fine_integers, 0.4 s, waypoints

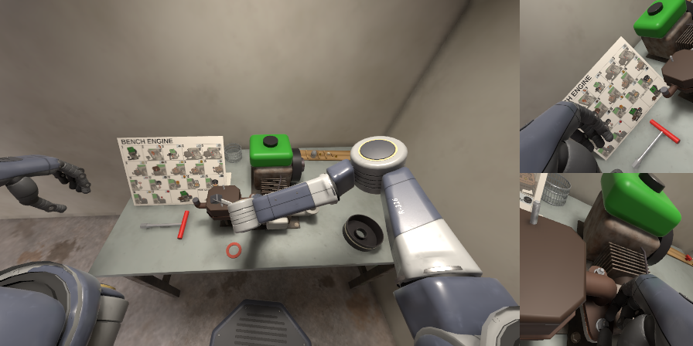R 427 50 107, 1 6 -100, 95 -32 -1, 2, tips 17 34 106, 18 59 107, 6 43 73, -10 40 65, -21 39 59. L 297 436 362, 0 -1 -100, -99 17 0, 35, tips 15 -22 124, 21 -72 126, 4 -72 125, -13 -73 121, -28 -74 110. Base. Head 5 47. Camera 112 7 676, 68 5 -73, 8 -100 0
42658,4999,10727,-25203,-18002,-755,241,1741,3376,10573,1833,5895,10697,616,4340,7337,-986,4041,6534,-2104,3928,5927,29664,43601,36237,20213,-23990,48,3524,1473,-2181,12414,2106,-7221,12564,428,-7189,12519,-1274,-7292,12137,-2790,-7439,10967,0,0,0,805,8207

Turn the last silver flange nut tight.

42443,5183,10727,-29754,-8582,-904,23,1847,3743,10443,1938,5456,10575,619,4345,6897,-984,4039,6098,-2024,3928,5506,29681,43683,36190,20400,-23871,8,3525,1498,-2138,12491,2102,-7214,12565,432,-7153,12541,-1272,-7297,12134,-2853,-7367,10948,0,-5,2,804,8209
